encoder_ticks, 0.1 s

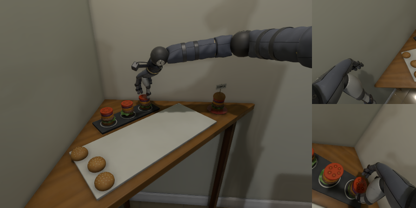R joints 77 54 -86 78 -130 62 -115, 663 -413 87, 0 -1 -100, 87 -50 1, 54, tips 15 12 125, 23 81 125, 6 81 125, -10 41 62, -21 39 57. L joints 82 45 -52 101 61 -98 44, 586 228 325, 0 0 -100, -100 0 0, 96, tips 15 12 123, 21 -106 124, 4 -106 125, -13 -107 122, -28 -104 102. Torso joints 753. Camera 292 272 443, 36 -80 -47, -91 -40 -1
2925,2661,1067,2933,571,2756,735,54,15,12,125,23,81,125,6,81,125,-10,41,62,-21,39,57,2986,2556,1452,3199,2741,933,2550,96,15,12,123,21,-106,124,4,-106,125,-13,-107,122,-28,-104,102,753

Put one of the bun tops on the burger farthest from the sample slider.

2947,2648,1073,2950,575,2796,743,82,15,-3,124,23,96,125,6,97,125,-10,41,64,-21,39,59,2986,2557,1452,3199,2742,933,2549,96,15,12,123,21,-106,124,4,-106,125,-13,-107,122,-28,-104,102,753
